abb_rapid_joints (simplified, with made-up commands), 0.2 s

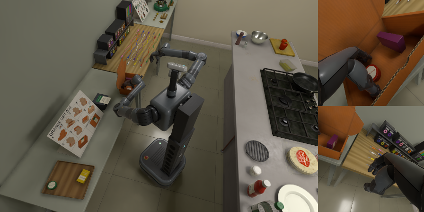R joints 33 103 -37 110 95 -44 11, 568 -431 1037, 0 0 -100, 98 22 0, 36, tips 17 21 123, 26 73 124, 6 73 125, -15 74 121. L joints 58 15 -70 86 22 -91 93, 583 -86 885, 0 0 -100, -97 -25 0, 96, tips 17 13 122, 29 -102 125, 6 -107 125, -18 -107 121. Torso joints 659. Base. Camera -364 704 2161, 36 -51 -78, -76 -65 7
T_ROB_R: MoveAbsJ [32.7,103.5,-37.0,109.8,95.0,-44.3,11.1], v10, fine, tool0;
T_ROB_R: g_MoveTo 35.5;
T_ROB_R: Set_thumb [16.9,21.0,123.2];
T_ROB_R: Set_index [25.9,72.6,124.5];
T_ROB_R: Set_middle [5.6,73.3,124.6];
T_ROB_R: Set_ring [-15.0,73.6,120.7];
T_ROB_L: MoveAbsJ [58.3,14.9,-70.2,86.5,22.4,-91.1,93.1], v10, fine, tool0;
T_ROB_L: g_MoveTo 96.0;
T_ROB_L: Set_thumb [17.1,13.1,121.7];
T_ROB_L: Set_index [28.7,-102.1,124.8];
T_ROB_L: Set_middle [5.6,-106.5,124.9];
T_ROB_L: Set_ring [-18.0,-107.0,121.4];
Set_torso [658.7];
Set_base [0.0,0.0,0.0];

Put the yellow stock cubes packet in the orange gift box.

T_ROB_R: g_MoveTo 35.7;
T_ROB_R: Set_thumb [16.9,20.7,123.2];
T_ROB_R: Set_index [25.5,72.7,124.4];
T_ROB_R: Set_middle [5.6,73.4,123.9];
T_ROB_R: Set_ring [-14.6,73.6,120.6];
T_ROB_L: MoveAbsJ [58.6,15.0,-69.6,87.0,22.7,-91.8,92.8], v40, fine, tool0;
T_ROB_L: Set_thumb [17.2,13.4,122.2];
T_ROB_L: Set_index [28.7,-105.6,123.3];
T_ROB_L: Set_middle [5.6,-106.8,124.9];
T_ROB_L: Set_ring [-18.4,-106.5,121.4];
